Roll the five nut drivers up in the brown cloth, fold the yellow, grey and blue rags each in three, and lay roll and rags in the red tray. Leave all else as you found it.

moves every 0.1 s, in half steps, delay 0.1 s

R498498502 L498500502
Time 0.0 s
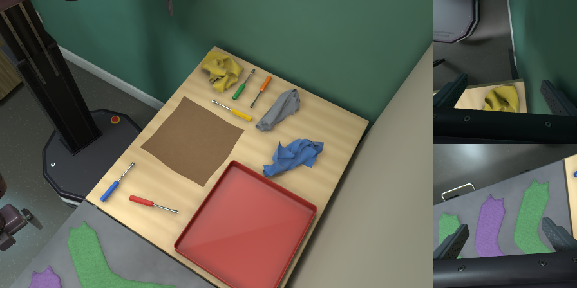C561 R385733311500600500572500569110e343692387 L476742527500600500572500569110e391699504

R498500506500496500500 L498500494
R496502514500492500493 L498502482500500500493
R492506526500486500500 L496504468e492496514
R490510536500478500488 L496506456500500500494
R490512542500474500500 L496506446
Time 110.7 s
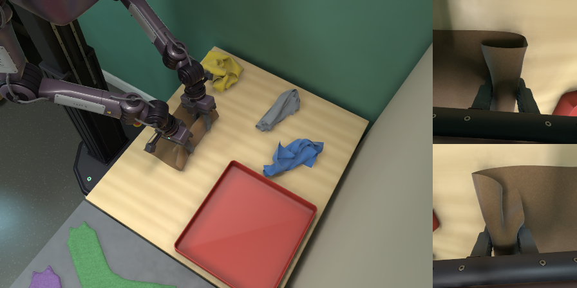C561 R482785404539592497421535550031e377702407 L496785426520592467579465450031e429700506

R498496502490500486500 L496496502490500484500
R498498502490500488500 L498496500492500486500
R498498500492500490500 L498498502494498490500
R498498500496500492500 L498498502494500492500
hold
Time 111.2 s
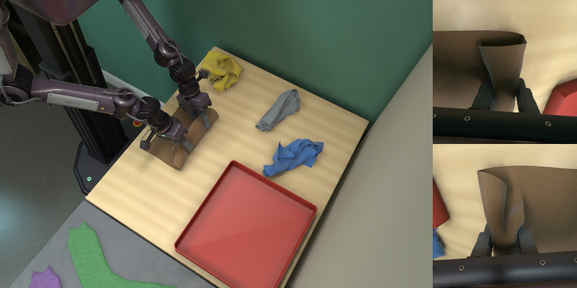C561 R482784405550586489426549547031e372701406 L495784426531586460574452454031e425699510

hold
hold
hold
hold
hold
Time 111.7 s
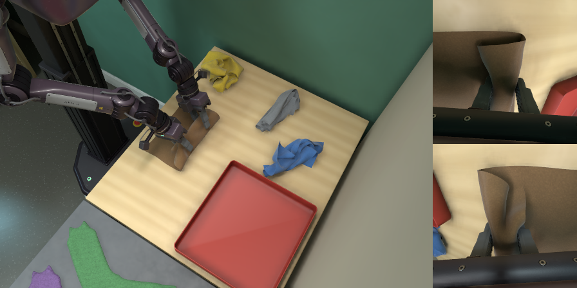C561 R482784405551585489427550546031e372701406 L495784426532585458573450454031e424699511

hold
hold
hold
R498500502498500496500 L498500500498500498500
R498500502496500494497 L498500502496500494497
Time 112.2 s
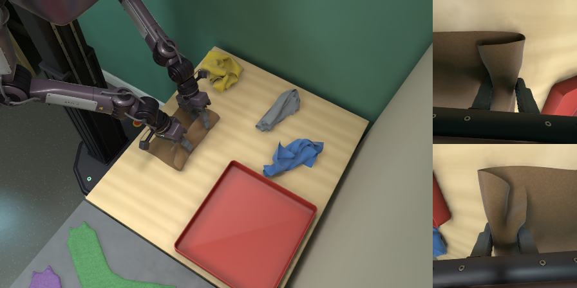C561 R482784405551585489427550546031e372701406 L495784426532585458573450454031e424699511

R496500502492500492500 L498500502494500490500
R496500502492500488500 L498500502494500488500
R496500502490500486500 L496502502492498486500
R494502502490502484500 L496502502490498484500
R494502502490502484500 L496500504490500484500
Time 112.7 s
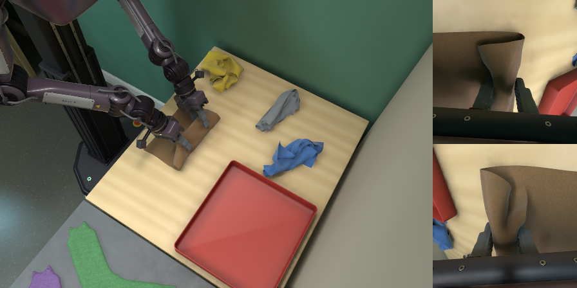C561 R482784405559579483432559543031e369700405 L495784426540579454568441457028e423698513

R496502502490500486500 L496500502490500486500
R496500502490500486500 L496500502490500486500
R496500502490500484500 L496500502490500484500
R496500502490500484500 L496500502490500484500
R496500504490500484500 L496500502490500484500
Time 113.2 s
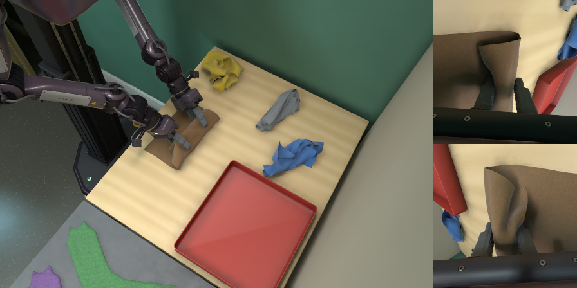C561 R481783405569568476442572537029e368700406 L494783427551568447558428463027e421697516

R496502502490500486500 L496500502490500486500
R496502502490500488500 L496502502492500488500
R496502502492500490500 L498502502494500490500
R496502502494498492500 L498502502496500494500
hold
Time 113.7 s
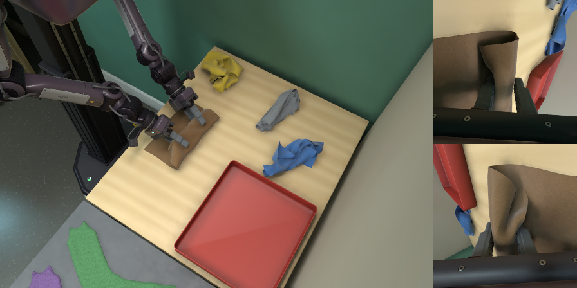C561 R480783406577556471452582531029e368700408 L494783427559556443548418469027e420697517

R498504500500500500500
L498502502500500500500
hold
hold
L500502502
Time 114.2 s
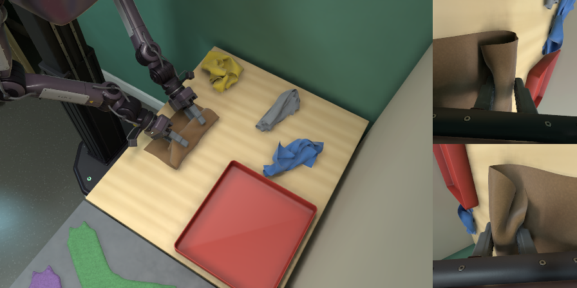C561 R480783406578555471453583530029e368700409 L494783427560555442547417470027e420697517

L502502504
L504502508
L506500512
L508500514
L510500514
L510498514
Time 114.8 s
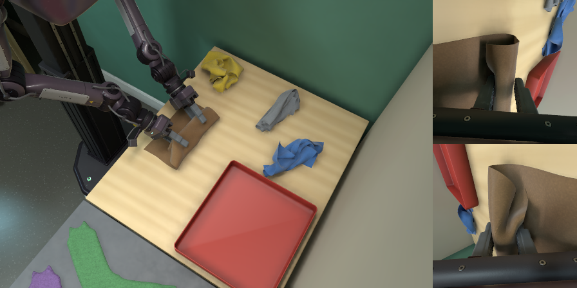C561 R480783406579555471453583530029e368700409 L494783429560555442547417470028e421697519

L508498512500500500500
L508498512
L510498512500500500503
L510498514
L510498514
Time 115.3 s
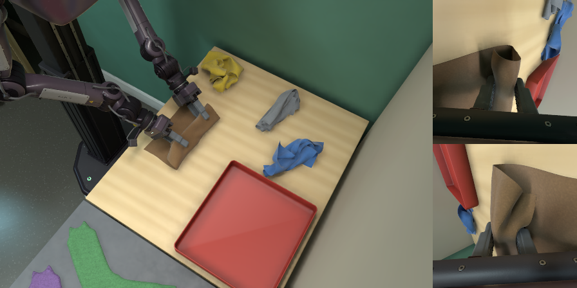C561 R480783406578555471453583530029e368700409 L497783432560555442548417470028e422696521

L508498514
L508498514
L510500516e500498506
L510500518e500498506
L510498518e502498510
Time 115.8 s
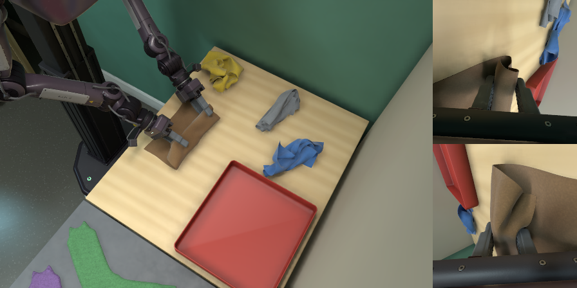C561 R480783406578555470453583530029e368700409 L500782436559555442548417470031e422696523

L510498518e504498512
L510498518502500502503e504498512
L510498520e504496512
L512498522500500502500e506496514
L512498522500500502504e506498514
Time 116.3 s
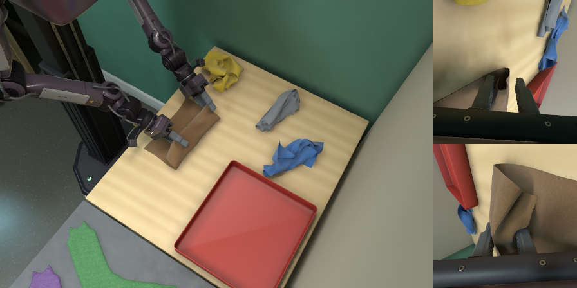C561 R480783406578555470453583530028e368700409 L503782441559557442548418469031e423695527

L510498522502500502500e504498514
L510498520e504496512
L508498516
L504500510
L502500506
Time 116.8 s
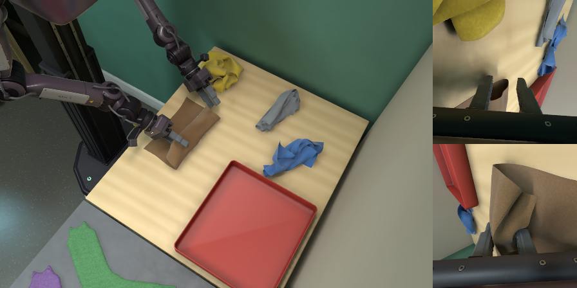C561 R480783406578555470453583530028e368700409 L506782447558558443550419469035e425694530

hold
hold
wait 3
L498500498
hold
hold
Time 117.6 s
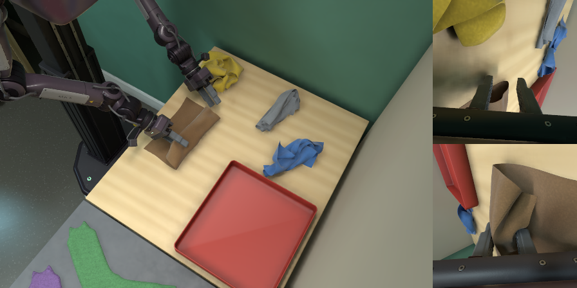C561 R480783406578555470453583530028e368700409 L506782447558558443550419469035e425694530

hold
L498492500502500502503
L496486502504500504509
L492478502504498504500
L490474502504498504515
L490472498506498504500
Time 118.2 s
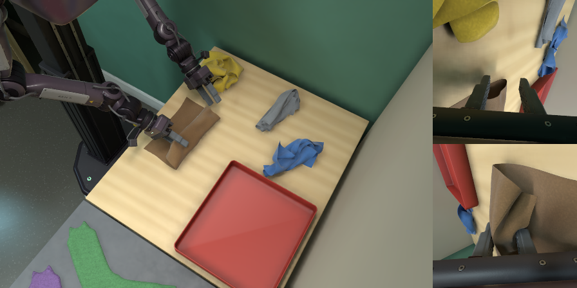C561 R480783406578555470453583530028e368700409 L505779448557560444552421467044e423694532

L488472498508496506512
L486472494508494506500
L484474492510494506512
L482476488512494506500
L482478484510494506510
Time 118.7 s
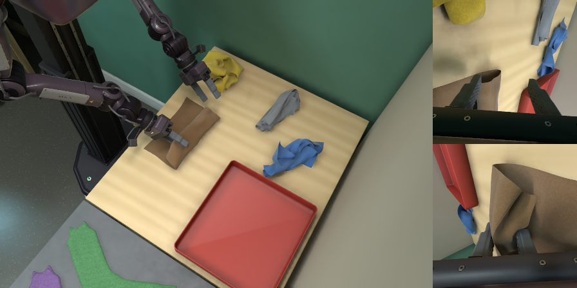C561 R480783406578555470453583530028e368700409 L502772447556567451557426464075e419692532

L480482482510496504500
L480484480510496504505
L484488484508496504500
L490492488504496502500
L494496496
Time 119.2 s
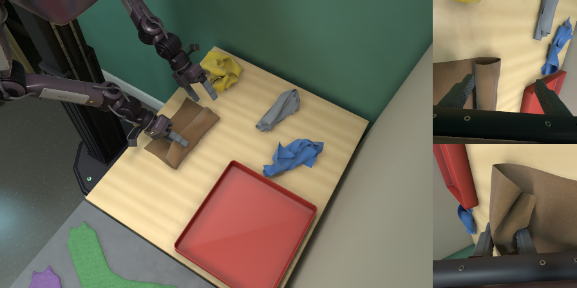C561 R480783406578555470453583530028e368700409 L498767442554574460562433460090e415692527

hold
hold
hold
L498500496502500506500
L498500490504502510497
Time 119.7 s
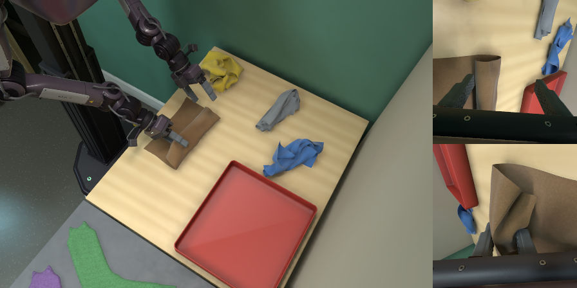C561 R480783406578555470453583530028e368700409 L497767441554575461563434460090e414692527

L498500484506502516500e506510476
L498504482508502522500e510514468
L496506480510504526500e518518464
L496508480512504528496e522518460
L496510480512504528500
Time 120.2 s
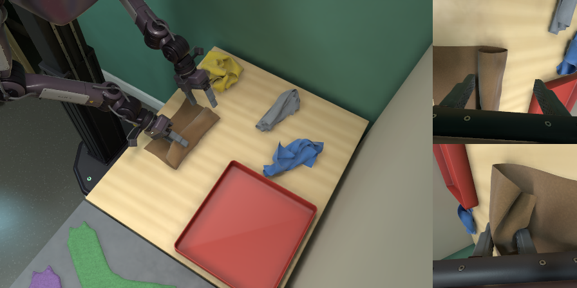C561 R480783406578555471453583530028e368700409 L496768437538586466573450454083e417695520

L494512480510502528500
L494512482510502528500
L494510484510504526500
L496506490506502516500e526510480
L496502498502500506497e526506512
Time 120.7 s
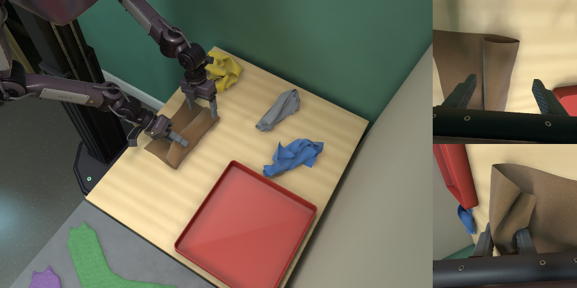C561 R480783406578555471453583530028e368700409 L495771431514596474582474448083e423699508

Le526504524
Le528504522
L496506494504502508500e528506498
L494514486510502518500
L494522484512500522500
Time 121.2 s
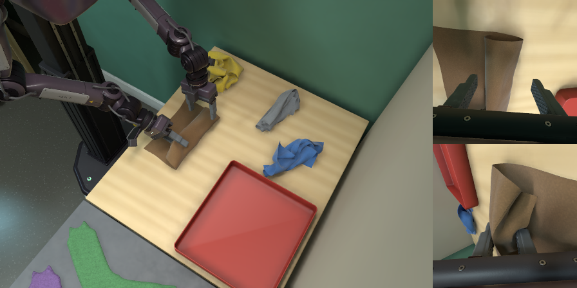C561 R480783406578554470453583529028e368700409 L495773431508597477583480447080e431700511

R498502500 L490524482510500524500
L492526488510500520500
L494524496508500514500
L496522500504500508500
L498522502
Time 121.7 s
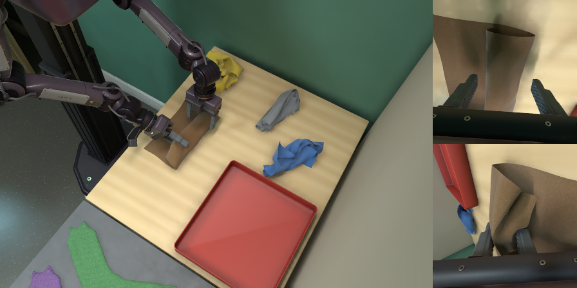C561 R480783406578555471453583530028e368700409 L493780428491599485584500446080e436701498

L498522500
L498520502
L500518500
L500518502
L500514500
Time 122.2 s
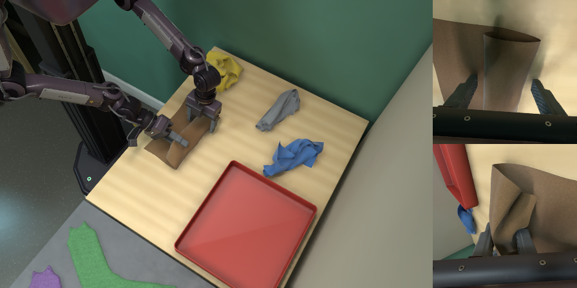C561 R480783406578555471453583530028e368700409 L493785427490598485584500446080e438701496

L498508500
hold
L498500502
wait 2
L498500500500500500497
L498500502500500500491
hold
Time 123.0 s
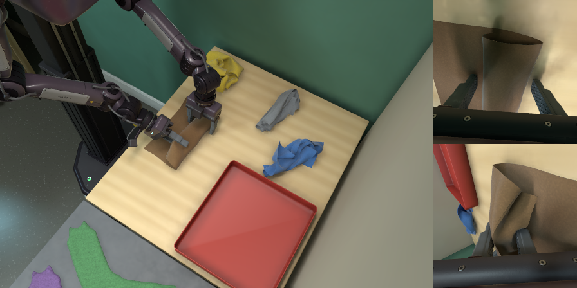C561 R480783406578555471453583530028e368700409 L493787428490598485584500446080e439701496

L498498502500500498485
hold
L496500502498500498495
L496498504498500496500
L496498504498500496495
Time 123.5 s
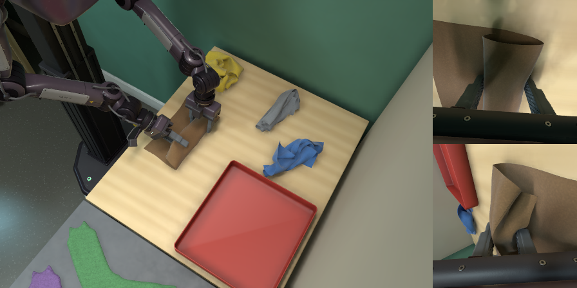C561 R480783406578555471453583530028e368700409 L493787428492598485584499447060e438701497

L496498504498500496500
L494498504496502496496
L494498502496500496500
L494498502496500494496
L494496504496500494500
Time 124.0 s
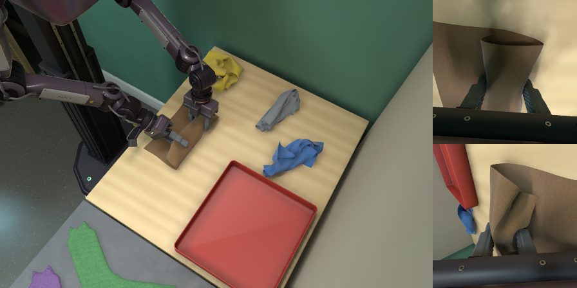C561 R480783406578555471453583530028e368700409 L492787428495598482584494446051e436701500

L494496504496500494497
L494498504496500494500
L496498504496500492497
L496496502494500492500
L494498502494500492497
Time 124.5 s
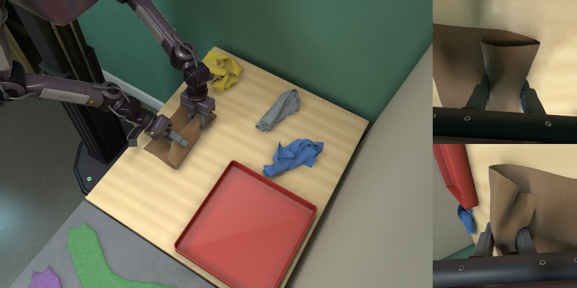C561 R480783406578555471453583530028e368700409 L491786429502598479584487447042e434701504

L496498502494500492500
L496498504496500492497
L498498502496500494500
L498498502498500496500
hold
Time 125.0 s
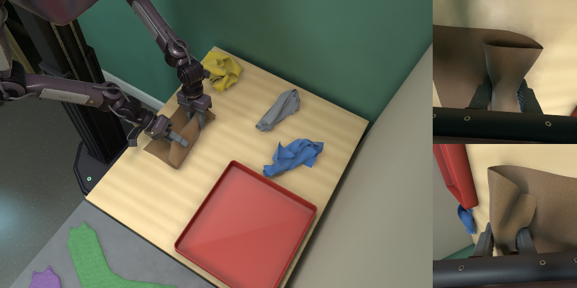C561 R480783406578555471453583530028e368700409 L490786429508596474582479447037e432701509

hold
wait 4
R496502498 L498500502498500498497
R496500496 L496500502498500496496
R494498494 L496500502498500496507
R494498492 L496500502496500496500
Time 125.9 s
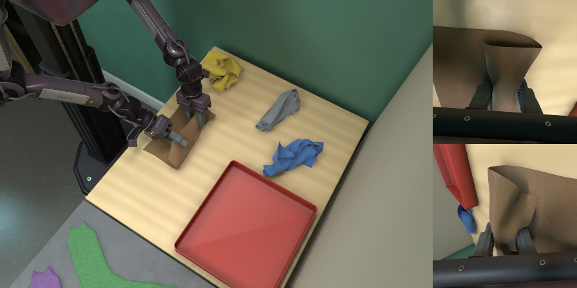C561 R480783406578555471453583530029e367700408 L490786430511596473582476448036e431701511

R494496492 L496502502496500496500
R494496490 L496500502498500498497
R494496490 L496502502498500498500
R492498490 L498502502498500498509
R490498488
